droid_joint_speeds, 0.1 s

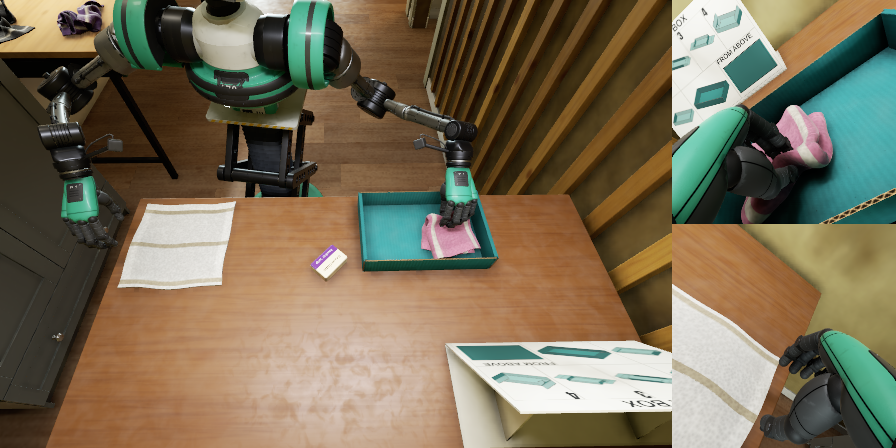R joints 36 60 -28 124 53 -71 33, 491 -203 101, 2 10 -100, 97 24 4, 59, tips 15 10 124, 21 84 125, 4 84 125, -13 84 122, -27 87 109. L joints -24 24 64 112 70 -69 -30, 300 581 38, 23 -2 -97, -96 -16 -23, 7, tips 15 -38 124, 21 -60 127, 4 -60 127, -13 -56 122, -28 -58 109. Torso joints 231. Base. Camera 833 375 774, -54 -8 -84, -15 99 0

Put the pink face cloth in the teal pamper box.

[0.00, 0.00, 0.00, 0.00, 0.00, 0.00, 0.00, 0.38, 0.000, 0.000, 0.000, 0.000, 0.000, 0.000, 0.000, 0.000, 0.000, 0.000, 0.000, 0.000, 0.000, 0.000, 0.000, 0.00, 0.02, 0.01, -0.01, 0.01, -0.01, 0.00, 0.88, -0.001, 0.020, -0.001, 0.000, 0.000, 0.000, 0.000, 0.000, 0.000, 0.000, 0.000, 0.000, 0.000, 0.000, 0.000, 0.000, 0.000, 0.000, 0.00]
